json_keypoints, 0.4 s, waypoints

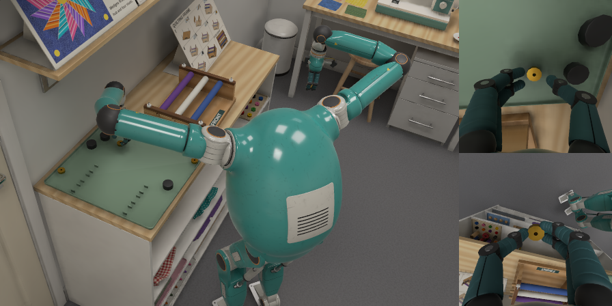R 348 -339 217, 0 0 -100, -87 49 0, 18, tips 0 -19 145, 12 15 146, -12 17 147. L 493 432 42, -1 0 -100, 85 53 0, 34, tips 0 26 146, 12 -25 147, -12 -25 147. Base. Camera -943 758 1403, 62 -36 -70, -43 -90 8
{"right": {"points": [347.9, -339.6, 337.1, 364.6, -348.5, 217.1, 331.8, -329.8, 217.1], "thumb": [0.0, -18.9, 145.0], "index": [11.5, 15.0, 146.1], "middle": [-11.5, 16.9, 146.8]}, "left": {"points": [494.0, 431.9, 161.9, 516.2, 446.6, 41.9, 470.6, 417.8, 42.0], "thumb": [0.0, 26.3, 145.8], "index": [11.5, -24.7, 146.9], "middle": [-11.5, -25.0, 147.0]}, "base": [0.0, 0.0, 0.000]}

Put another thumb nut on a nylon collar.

{"right": {"points": [348.3, -339.2, 336.9, 358.7, -344.9, 216.9, 338.1, -333.2, 216.9], "thumb": [0.0, -6.3, 140.2], "index": [11.5, 8.8, 144.2], "middle": [-11.5, 5.9, 142.8]}, "left": {"points": [492.9, 431.8, 140.5, 515.9, 446.4, 20.6, 470.1, 417.7, 20.5], "thumb": [0.0, 26.2, 145.9], "index": [11.5, -24.7, 146.2], "middle": [-11.5, -24.9, 147.1]}, "base": [0.1, 0.0, -0.001]}
